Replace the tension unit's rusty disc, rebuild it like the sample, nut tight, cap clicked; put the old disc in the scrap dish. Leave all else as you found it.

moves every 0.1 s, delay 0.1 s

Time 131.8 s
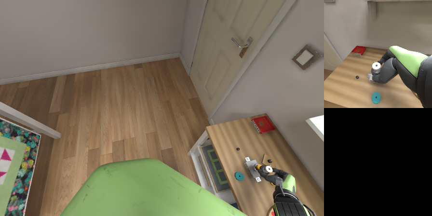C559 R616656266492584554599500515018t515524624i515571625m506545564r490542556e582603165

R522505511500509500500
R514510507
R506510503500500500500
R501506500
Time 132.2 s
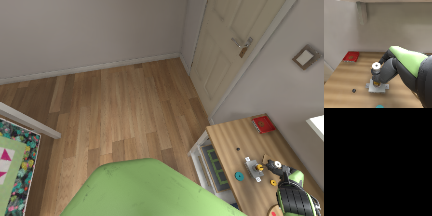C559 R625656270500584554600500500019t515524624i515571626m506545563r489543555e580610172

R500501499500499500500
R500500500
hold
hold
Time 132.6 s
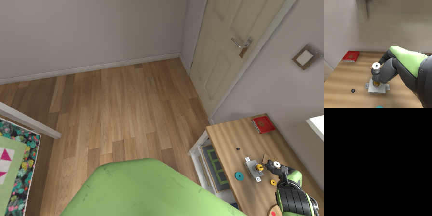C559 R625658271499584554600500502019t515524624i515571625m506545563r489543555e580611173

hold
R499500501
R499501501
R499502501500499500500
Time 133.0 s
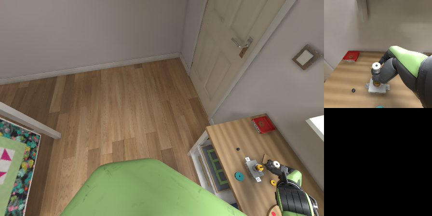C559 R625658271499584554600500502019t515524624i515571625m506545563r489543555e580611173

R500503500
R500504499
R500504500500499500500
R500504500
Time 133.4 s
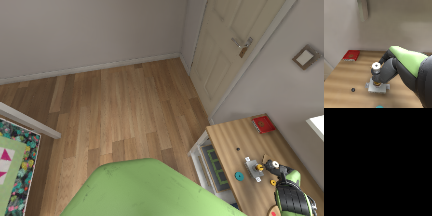C559 R625660271498584554600500503019t515524624i515571626m506545563r489543555e579612173

R500506500500499500500
R500509500500499500500
R500510501500498500500
R500509501
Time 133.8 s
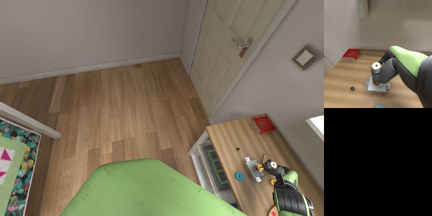C559 R625663271497584554600500505019t515524625i515571625m506545563r489543555e578613174

R500509500500499500500
R500508500500499500500
R500505500
hold
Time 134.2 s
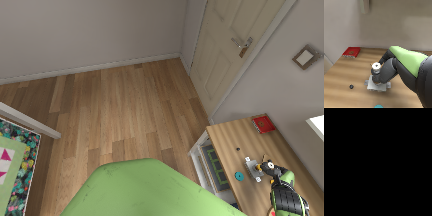C559 R625667271496584554600500507019t515524625i515571625m506545563r489543555e576614174

hold
R500513500500498500500
R500524501500497500500
R500524501500498500500
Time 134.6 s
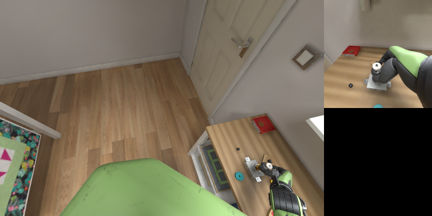C559 R625671271495584554600500508019t515524625i515571625m506545563r489543555e575615175

R500517500500499500500
R500509500500499500500
hold
hold
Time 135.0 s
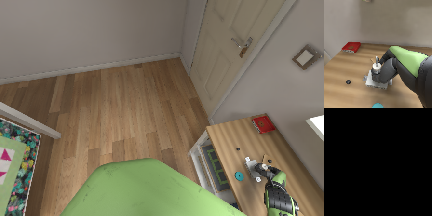C559 R625677271494584554599500510019t514524625i515571625m506545563r489543555e571618178

Rt501511498i502489498
Rt500504499i500496499
Rt500499500i500501500
Rt500498500i500502500
Rt500497500i500503500
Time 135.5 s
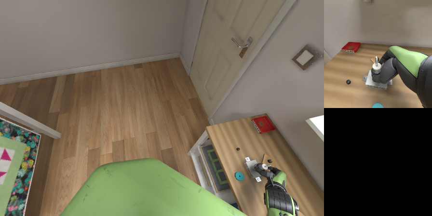C559 R625677271494584554599500510020t514523625i515572625m506545563r489543555e571618178

Rt500496500i500504500
Rt500495500i500505500m500499505r500498505
Ri500502500m500500506r500499505
Rt501498500m500500506r501499505
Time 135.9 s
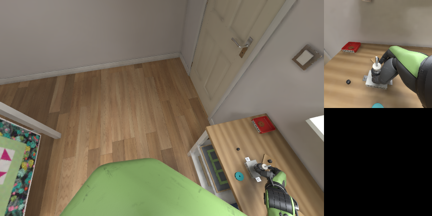C559 R625677271494584554599500510026t514519625i515576626m506545564r489542556e571618178

Rm500500506r501499506
R500499500t501497500i500503500
R500493496499501500500i500503500m500499504r500499504
R500489490498500500500r500500502
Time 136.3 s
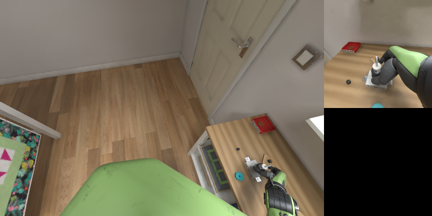C559 R625677271494584554599500510029t515517625i515577626m506544572r490540564e571618178

R495496476495497499500
R488506465492494499500
R474510473490490499500
R462511490489487498500
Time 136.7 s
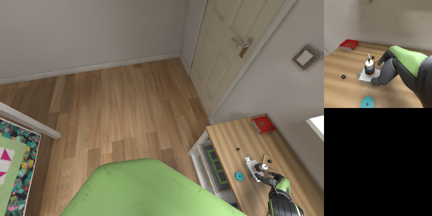C559 R623676261493588547599500514032t515514625i515579626m506544574r490540566e574611169

R459513505488486497500
R464515513488486497500
R476517513490488497500
R487518508492490497500
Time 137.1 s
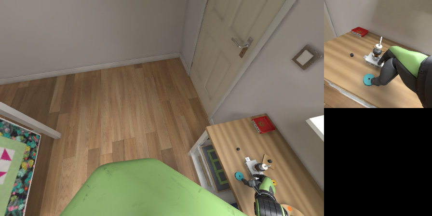C559 R607681260490595530594500534032t515514625i515579626m506544574r490540566e563617170

R494512503
hold
R499501500500500500500
R499500500
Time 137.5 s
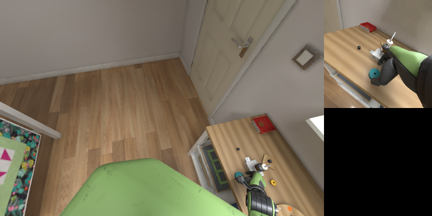C559 R603686262490597522591500542032t515514625i515579626m506544574r490540566e558621175

R500501500
R500508500500499500500
R500515501
R500513501
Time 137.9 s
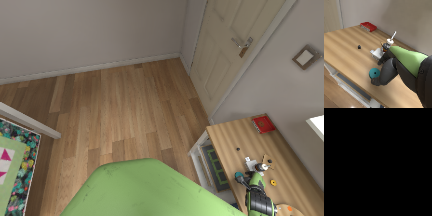C559 R603688262490597522590500543032t515514625i515579626m506544574r490540566e557621175

R500508501
R500505500
hold
hold
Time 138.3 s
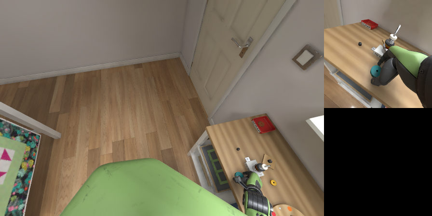C559 R603692262489597522590500543032t515514625i515579626m506544574r490540566e556623177

Rt500505500i500496500
Rt500506500i500495500
Ri500495500
Rt500505500i500494500
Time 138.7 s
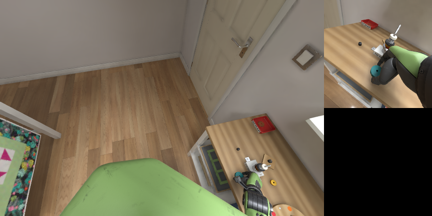C559 R603692262489597522590500543026t515519625i515576626m506544574r490540566e556623177

Rt500504500i500494500
Rt500504500i500497500
Rt500505499i501494499
Rt501511497i502489497m500500497r500500497
Rt501516496i502483496
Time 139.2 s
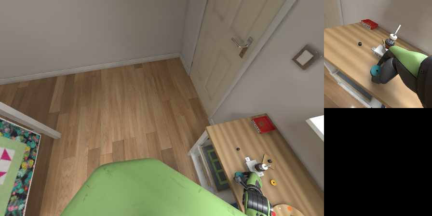C559 R603692262489597522590500543023t515521625i515573626m506544574r490540566e556623177

R500498500m500500497r500500497
R500496500t501516497m500500497r500500497
R500492500m500500497r500500497
R500485500m500500497
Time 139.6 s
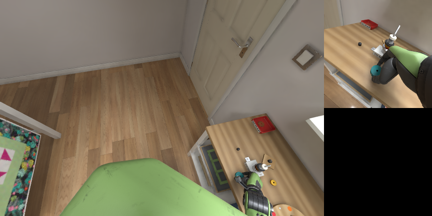C559 R603692262489597522590500543021t515521624i515572625m506544570r490540562e556622177

R502471500500503500500m500500497r500500497
R504458501500506500500
R508452502500509500500m500500497r500501497
R512451503500512500500
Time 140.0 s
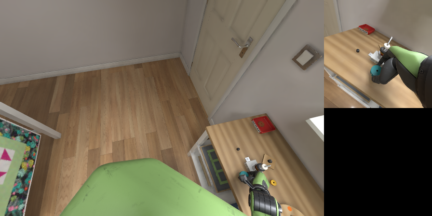C559 R604682262490597522592500540021t515522624i515572625m506544567r490540559e561619173

R517456505500515500500m500500497
R521462507500517500500m500501498r500501499
R526469510499517500500
R529476513499517500500
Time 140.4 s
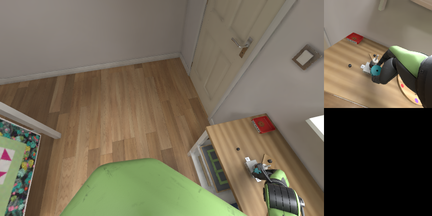C559 R612660264495597524598500518021t515522624i515572625m506544563r490541557e572617175

R529487515500512500500r499501499
R525497514500507500500
R515506508500502500500
R505510502500498500500
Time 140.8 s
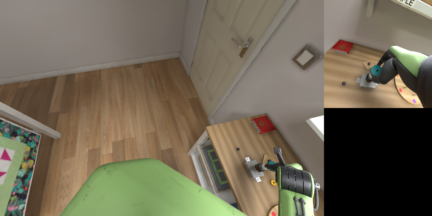C559 R624654270500597524600500499022t515522624i515572625m506545563r490543556e578620188

R500507499
hold
hold
hold
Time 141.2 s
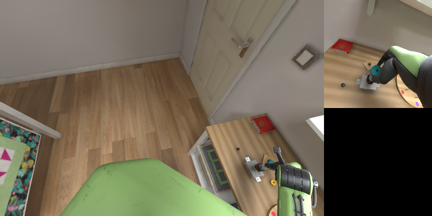C559 R625657271499597524600500501022t515522624i515572625m506545563r489543555e577621189

hold
R500501500500499500500
R500502500
R500503500500499500500
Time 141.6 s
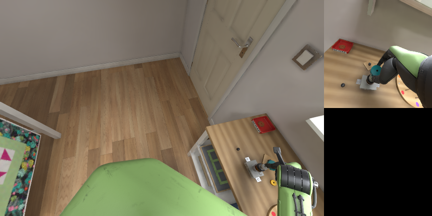C559 R625657271500597524600500501022t515522624i515572625m506545563r489543555e577620188

R500504501
R500504501500499500500
R500505500500498500500
R500512499500496500500
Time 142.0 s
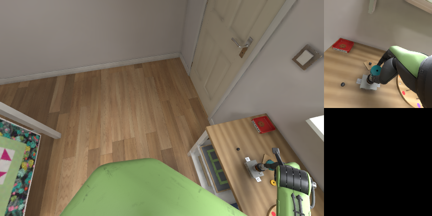C559 R625659271499597524600500503022t515522624i515572625m506545563r489543555e577621188

R500519500500495500500
R501514500
R501505501
R500501501500499500500
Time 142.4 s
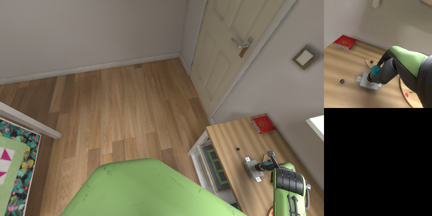C559 R625665271498597524600500508022t515521624i515572625m506545563r489543555e575621188

R499501501
R499502500
R499502499
R500501499
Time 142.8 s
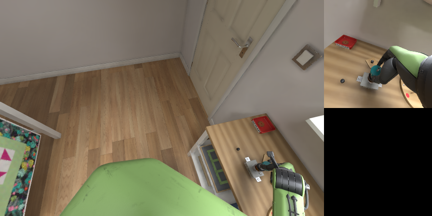C559 R625665272498597524600500509022t515521624i515572625m506545563r489543555e575621188

R500501499
R500503500500499500500
R500505501
R500503501500499500500
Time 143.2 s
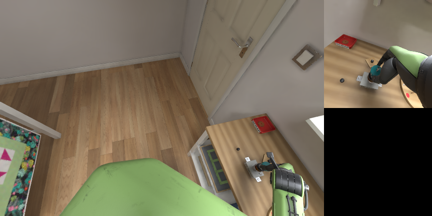C559 R625666271498597524600500509022t515521624i515572625m506545563r489543555e574621187

hold
hold
R500500499t501513498i501488498
Rt500504499i500496499
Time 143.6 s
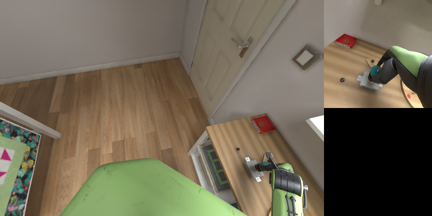C559 R625667271497597524599500510022t515521624i515572625m506545563r489543555e574622188

Rt500499500i500501500
Rt500498500i500502500
Rt500497500i500503500
Rt500496500i500504500
Rt500496500i501504500m500499505r500498504
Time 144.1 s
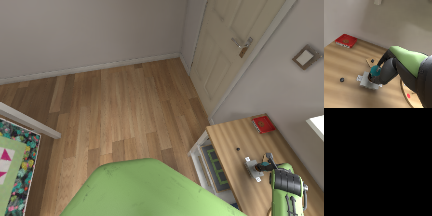C559 R625667271497597524599500510025t515519625i514574625m506545563r489543555e574622187

Rm500498507r500499505
Rm500498508r500500507
Rm500500506r501499506
Rm500501504r501499505
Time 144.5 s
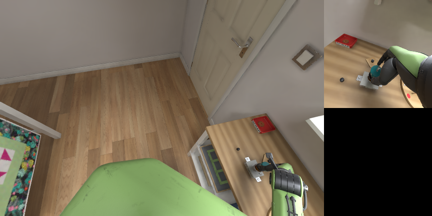C559 R625667271497597524599500510030t515515625i515578625m506543569r489542560e574622187

R500496496499501500500m500501503
R500494490498502500500r500499502
R505500478495505500500
R512508468493507500500
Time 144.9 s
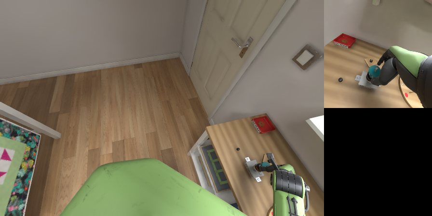C559 R625666269498597522600500509031t515515624i515578625m506544574r490541565e575620186

R519520470492505500500
R525528477493503500500t500505500i500496500
R529533486495501500500i500495500
R529533492497500500500t500505500
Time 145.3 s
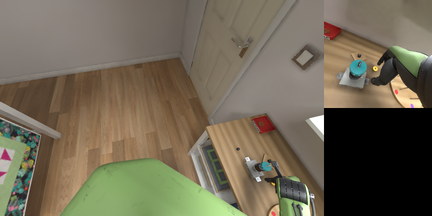C559 R633674257500599512600500501030t515516625i515578625m506544574r490540566e578617183

R522526496498499500500t500505500i500495500
R514517499t500504499i500496499
R507508499500499499500t500502500i500498500
R503501499t500504499i500495499
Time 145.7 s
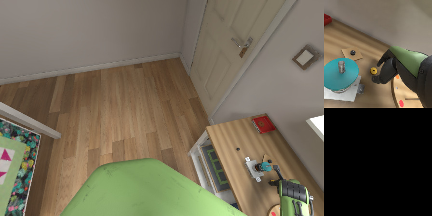C559 R643686255499600509600501502020t515522624i516571625m506544574r490540566e579619189

Rt500499500i500501500
R500499500500500500500t500505499i500495499m500500499r500500499
R500501501t499499501i499502501m499500500r500501500
R502508502500498500500m500500501
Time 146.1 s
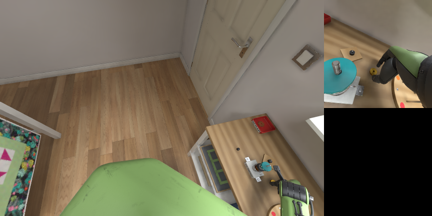C559 R644686255500600509600500502018t515524624i516569625m506544574r490540566e580619189

R504514503500496500500t500497501m500500501r500500501
R504513502500496500500
R502509501
R501504500500499500500
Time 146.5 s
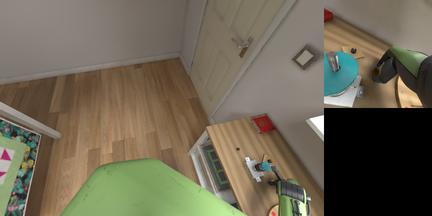C559 R645691255499600509600500507019t515523625i515571626m506544574r490540566e579620191

R500501500
hold
Rt500506500i500494500
R500500500t500507500
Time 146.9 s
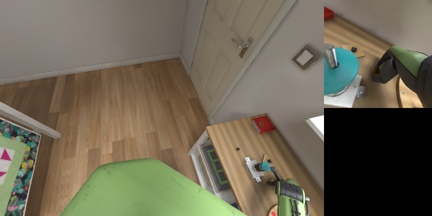C559 R645692255499600509600500508019t515523625i515571626m506544574r490540566e579621192

Ri501493500
Rt500501500
Rt500505498i501494498m500500499r500500499
Rt501510497i501490497m500500497r500500497
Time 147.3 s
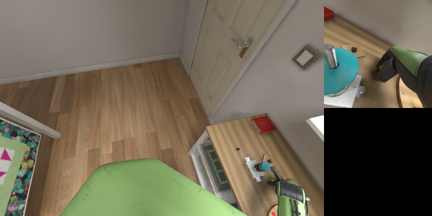C559 R645692255499600509600500508013t515527625i516566626m506544574r490540566e579621192

Rt501514496i501488496
R500498500m500500497r500500497
R499495500500501500500m500500497r500500497
R499491500500503500500t502512497m500500497r500500497
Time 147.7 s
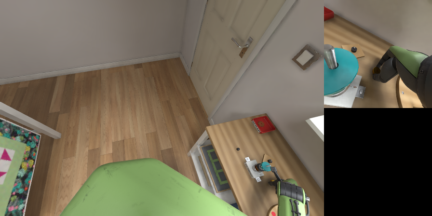C559 R645692255499600508600500507011t515528624i515565625m506544571r490540563e579621192

R499486500500504500500m500500497r500500497
R494474498500507500500
R487463497500510500500m500500497r500501497
R482458500500510500500
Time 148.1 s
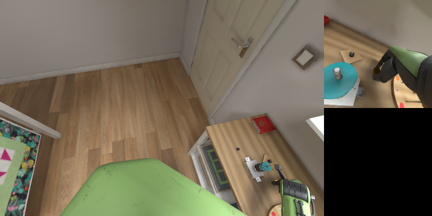C559 R643683255500600509600500498011t515528624i515565625m507544568r490540560e580619189

R478458506500507500500
R477459514500502500500m500500497r500501498
R477462521500497500500
R478466527500492501500
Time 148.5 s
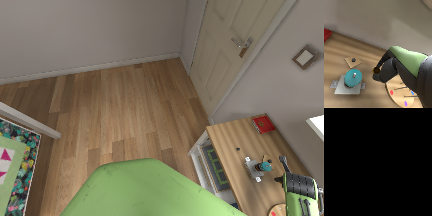C559 R634664258501600509600499491011t515528624i515565625m507544565r490542557e582617186

R479472530499488501500m500501498r500501499
R484483527500487500500
R489494521500488500500
R494503511500492500500
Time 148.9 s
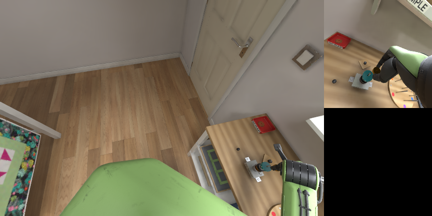C559 R626654269499600509600500508012t515528624i515565625m507545562r490543556e580621192

R498509504500496500500
R499507500500498500500
hold
hold
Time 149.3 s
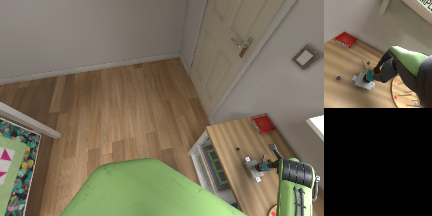C559 R625656271499600509599500515012t515528624i515565625m507545562r490543556e578622194

hold
R500502501500499500500
R500504501
R500504501500499500500
R500503501500499500500
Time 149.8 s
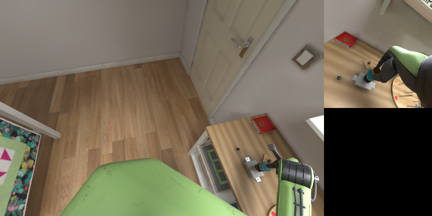C559 R625658272499600509599500516012t515528624i515565625m507545562r490543556e577622194

R499504500500499500500
R499505500500499500500
R500508500500498500500
R500510500500497500500
